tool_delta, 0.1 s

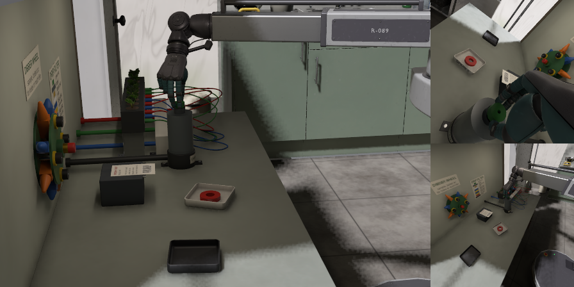R -116 490 1755, 0 100 0, -22 0 -98, 27, tips 15 25 122, 24 68 123, 6 67 123, -8 28 66, -17 31 57. Camera 1486, -1 33 94, 100 2 0

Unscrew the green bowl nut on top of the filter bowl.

R500500499500500552509t500494500i500506500m500506500r500500503l500500502
